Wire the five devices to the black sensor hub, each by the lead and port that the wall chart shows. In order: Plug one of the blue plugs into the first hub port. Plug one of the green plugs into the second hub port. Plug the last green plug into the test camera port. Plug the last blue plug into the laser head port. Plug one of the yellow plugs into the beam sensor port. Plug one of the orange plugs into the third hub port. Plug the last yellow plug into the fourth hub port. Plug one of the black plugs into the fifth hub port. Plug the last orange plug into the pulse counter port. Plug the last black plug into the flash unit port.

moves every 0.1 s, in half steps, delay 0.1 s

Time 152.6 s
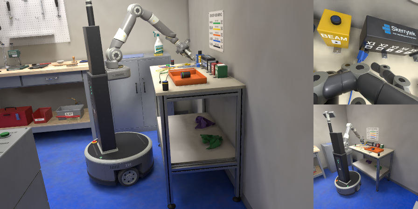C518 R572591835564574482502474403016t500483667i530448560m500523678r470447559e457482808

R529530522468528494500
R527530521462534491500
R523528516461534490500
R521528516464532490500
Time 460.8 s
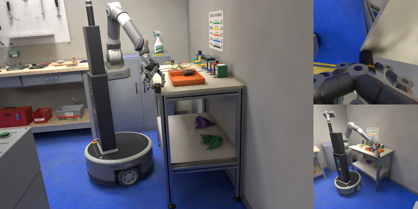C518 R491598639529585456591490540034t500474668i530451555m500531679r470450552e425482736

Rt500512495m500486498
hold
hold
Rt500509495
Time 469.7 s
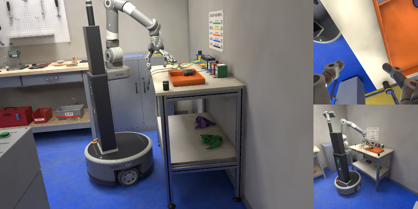C518 R494582723504597477590487459091t500435676i530624657m500550678r470622659e417467781

R486512597506530497500t500510499m500487483
R488514596506530497500t500510500m500488487
R489514597506530497500t500510500m500489493
R488514599506530497500t500511493m500490498
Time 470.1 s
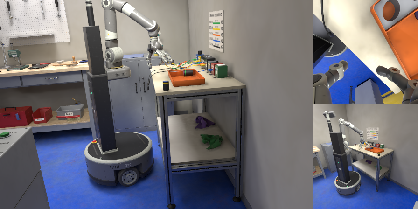C518 R491584745501598479578486439063t500446676i530624657m500533661r470622659e411466788

R486514597506528497500t500512488m500494499e485502528
R488516596506526497500t500511485m500495500
R489524592504524499500t500512487m500496500
R490532586504522499500t500510492
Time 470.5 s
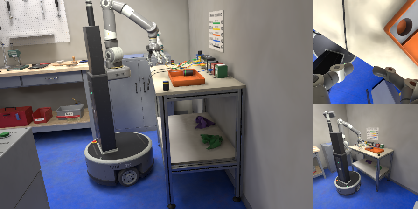C518 R488588767499598482562486423040t500461663i530624657m500524660r470622659e407467794

R493538561503514497500t500508497
R496538534t500506500
R498530513503500500500t500505501
R498520504t500503500m500498499r500502498
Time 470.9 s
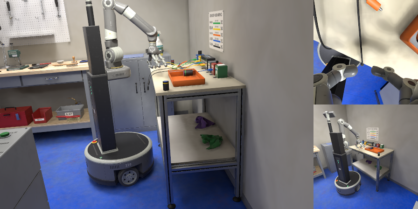C518 R486596778498598482555486418028t500471657i530624657m500522660r470622659e409466793

Rt500506498i500497503m500491496r500499500
R500502500t500501499i500500501m500498499r500502498
Rt500506498i500496503m500492497r500501499
Rt500501501i500501499m500505502r500505496
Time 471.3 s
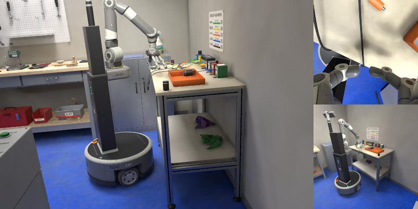C518 R486598779498599483556487418019t500475657i530624658m500517658r470619662e411466791

hold
Rr500505496
Rr500504496
Rr500502498
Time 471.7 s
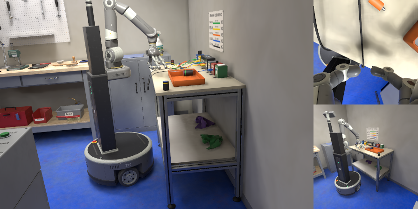C518 R486598778498599483556487418021t500476658i530624657m500521660r470623659e411466791

hold
R500508500
R500518500
R500524500
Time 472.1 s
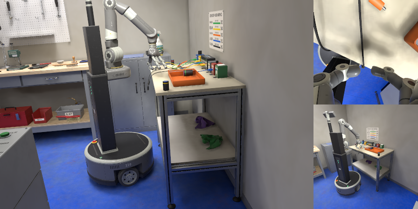C518 R486599779498599483556487418022t500476658i530624657m500522660r470624657e412466791

R500526500
R500528500
R500526500
R500520500
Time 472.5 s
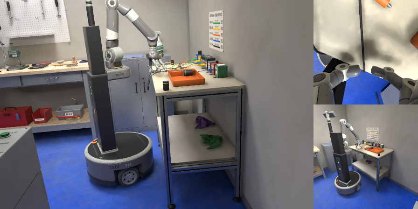C518 R486605778498599483556487418022t500476658i530624657m500522660r470624657e417467787

R500516500
R500512500
R500508500
hold
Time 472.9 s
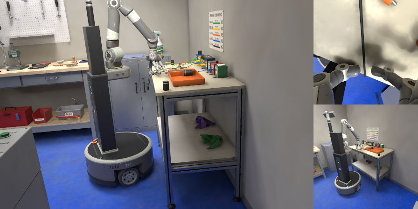C518 R486609778498599483555487418022t500476657i530624657m500522660r470624657e421467785

hold
Rt500504501m500496501
hold
Rt500504501m500495500
Rt500503501m500494500
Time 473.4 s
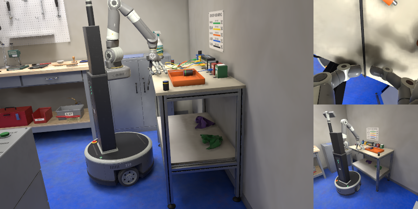C518 R486609779498599483556487418016t500480658i530624657m500519661r470624657e421467785

Rt500503500
Rt500503500m500495500
Rt500504500m500495500
Rt500504500m500495500
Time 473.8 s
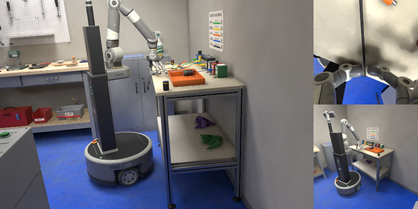C518 R486609779498599483556487418006t500483658i530624657m500513660r470624657e421467785

Rt500504500m500495500
Rt500504500m500494500
Rt500505500m500494499
Rt500504498m500493496r500499501
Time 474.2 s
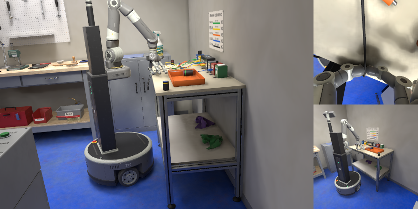C518 R486609779498599483556487418000t500485659i530624657m500509662r470624657e421467785

Rt500511493i500495505m500482488r500494505
Rt500518488i500493506m500472479r500493506
Rt500519487i500493506m500471477r500492506
R500500500i500490508m500473479r500492506
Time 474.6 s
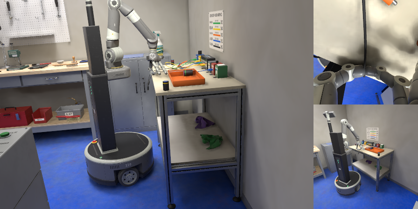C518 R486609778498599483556487418000t500488657i530619662m500505659r470619662e421467784

Rt500516490i500493505m500475482r500492506
Rt500512493i500494504m500479487r500492505
Rt500509495i500494504m500484491r500492505
Rt500508496i500495503m500487492r500492505
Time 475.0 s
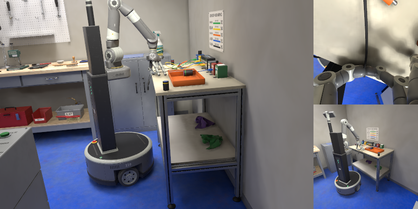C518 R486609778498599483556487418000t500488657i530608670m500506659r470609669e422467784

Rm500486492r500492505
Ri500499501r500492505
Ri500498501r500494503
Ri500499500r500497501
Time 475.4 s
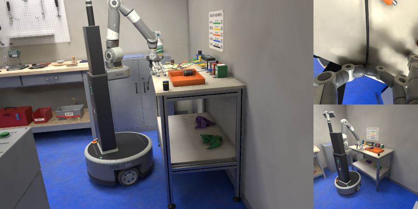C518 R486609778498599483556487418000t500488658i530605672m500506660r470600675e421467784

Ri500501499
Ri500498501m500486491r500498500
Rt500509494i500496502m500485491r500497501
hold
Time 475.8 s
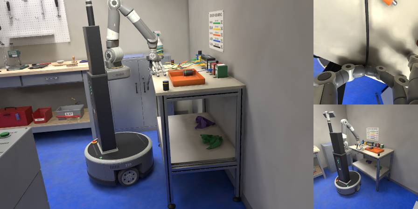C518 R486609778498599483556487418000t500488658i530604673m500506660r470596676e421467784

Rt500510494
Ri500496502m500484490
hold
Rt500511493m500483489
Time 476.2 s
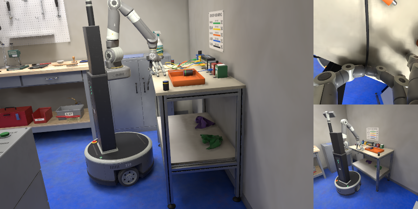C518 R486609778499599483556487418000t500488658i530601674m500506660r470594676e421467785

hold
Rm500482489
Rt500512493m500482488
Rm500481488
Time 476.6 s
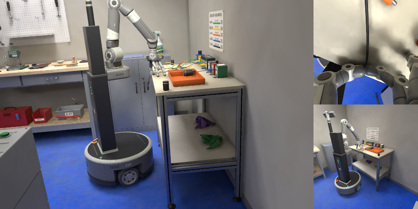C518 R486609778499599483556487418000t500488658i530601674m500506660r470594676e421467785

Rt500512492m500481487
Rt500513492m500480487
hold
R500496500m500479486
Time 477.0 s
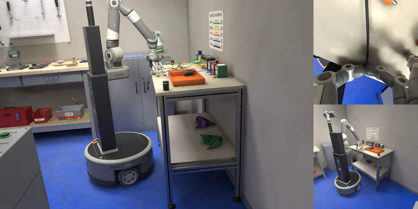C518 R486609778499599483556487418000t500488658i530601674m500506659r470594676e421467785

R501486501t500514491
R504470502500502500500i500497501m500478485
R510450502500504500500i500498501
R517436503500506500500t500513492i500497501m500479487
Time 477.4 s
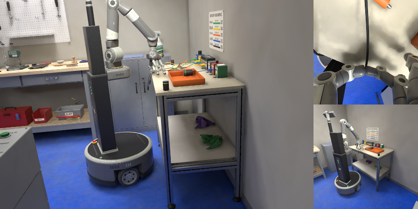C518 R487604779499599483555486417000t500488658i530598675m500506659r470594676e418467787

R530432505500510500500i500497501m500479486
R542442507501514501500t500515491m500477484
R555460506501516501500t500517489m500474481
R565480505500518500500t500518488m500472479
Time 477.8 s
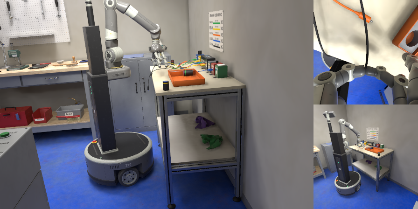C518 R494590780498599484547487413000t500488658i530594676m500506659r470594676e413466790

R568502506500520500500
R565518505500520500500
R558526504500520500500e577520451
R547528503500518500500
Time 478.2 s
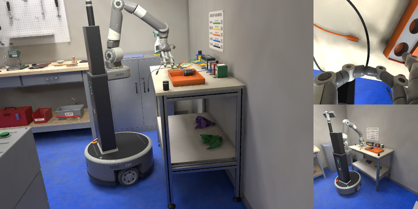C518 R509591781494599484533487407000t500488658i530594676m500506659r470594676e429469781

R535528500500514500500
R525522501500510497500
R514512501m500474480
R504506502t500515490i500499500m500476483r500499500
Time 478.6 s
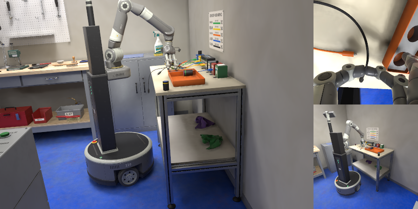C518 R516597782493599485524487404000t500488658i530594676m500506659r470594676e441473774

R501502501t500512492i500496502m500480487r500496502
Rt500509495i500496502m500485492r500496502
Rt500508495i500499501m500486492r500498501
Ri500501499r500501499
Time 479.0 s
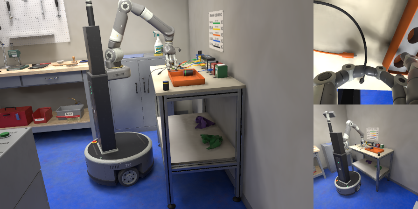C518 R517597782493599485524487404000t500488658i530591678m500506660r470591678e442473774

Rt500509495i500502499r500503499
Ri500502499
Ri500502499
hold
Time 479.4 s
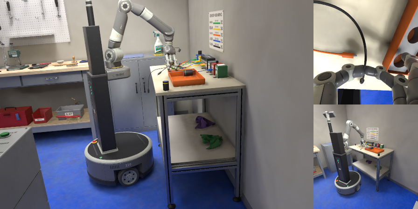C518 R517597782494599485524487404000t500488658i530593677m500506660r470594677e442473774

hold
hold
hold
hold
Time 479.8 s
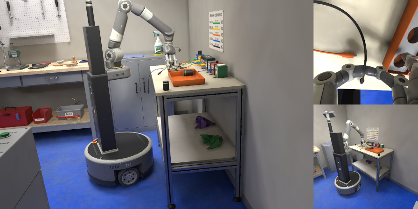C518 R517597782494599485524487404000t500488658i530594676m500506660r470594677e442473774

hold
hold
R508500500500502500500
R518500502500504500500
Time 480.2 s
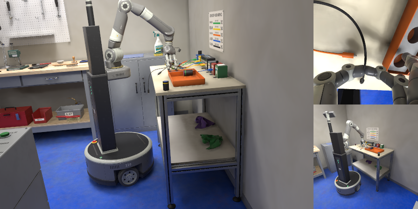C518 R517597782494599485524487404000t500488658i530594676m500506660r470594677e442473774

R525502504500506500500
R528502504500508500500
R524502502500508500500
R517502503
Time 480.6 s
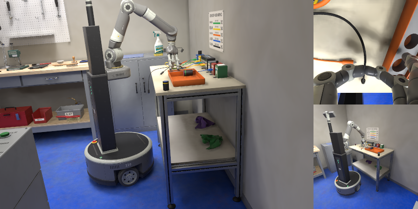C518 R522597783492599485519487403000t500488658i530594676m500506660r470594677e446475772

R510500502500502500500
hold
hold
hold
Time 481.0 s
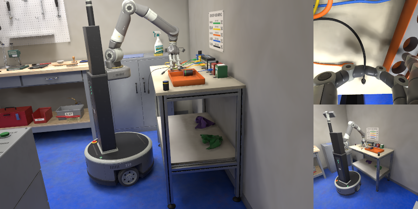C518 R524598783492599486517487402000t500488658i530594676m500506660r470594677e449476772

hold
Ri500501500r500501499
Rt500504496i500509496m500493494r500508496
Rt500495499i500517491m500506498r500519490
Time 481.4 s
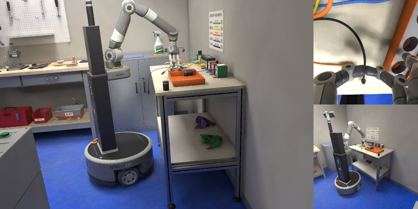C518 R524598783492599486517487402000t500488658i530595676m500506660r470594676e449476772

Rt500489501i500521487m500515500r500521488
Rt500489501i500519487m500515501r500516489
Rt500491501i500515489m500511501r500511491
Rt500496500i500509493m500504500r500510492
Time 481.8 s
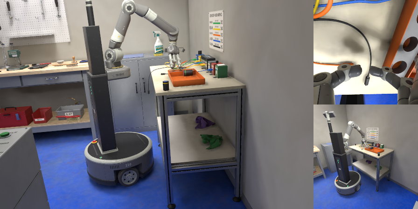C518 R524598783492599486517487402019t500478658i530618662m500520660r470616664e449476772

hold
Ri500501499
hold
hold
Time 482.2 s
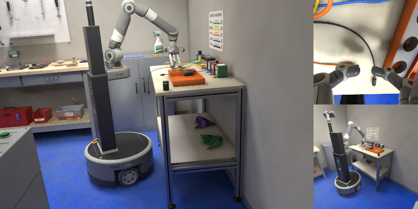C518 R524598783492599486517487402023t500476658i530624658m500522660r470625657e449476772

Ri500502498
R497498500
R492492497499502499500
R483486494500502497500
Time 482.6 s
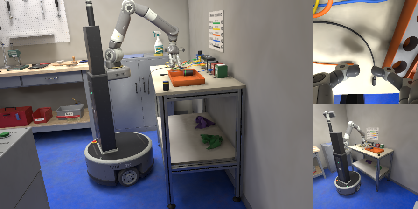C518 R524597783492599485517487402023t500475658i530623659m500522660r470625657e448476772

R472480490500502494500
R464476490500504494500
R452482490500504494500
R445492488499504493500
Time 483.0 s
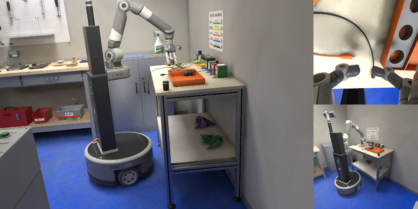C518 R517593781496599486514486402023t500475658i530623659m500522660r470625657e439472775

R441502489499506493500
R441510492500506494500
R448516494500504494500
R455520495
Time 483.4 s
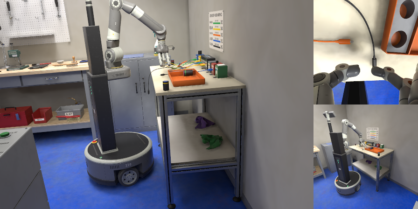C518 R504594779501599485509485402023t500475658i530623659m500522660r470625657e425468782

R466518499
R477514499
R487506498
hold
